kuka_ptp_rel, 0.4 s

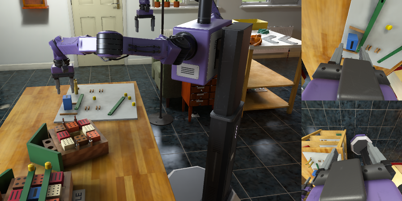R joints 144 36 41 88 100 101 -142, 529 -245 278, 0 0 -100, -62 -79 0, 94. L joints 118 64 51 84 -48 -94 -2, 537 441 102, 0 0 -100, -71 -70 0, 52. Torso joints 740. Base. Camera -406 1239 596, 47 -78 -42, -86 -52 0

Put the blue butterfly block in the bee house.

R: PTP_REL {A1 0.07, A2 0.08, A3 -0.02, A4 0.10, A5 -0.02, A6 -0.01, A7 0.02}
L: PTP_REL {A1 -1.79, A2 -0.05, A3 -0.80, A4 0.27, A5 -1.76, A6 3.36, A7 -1.14}
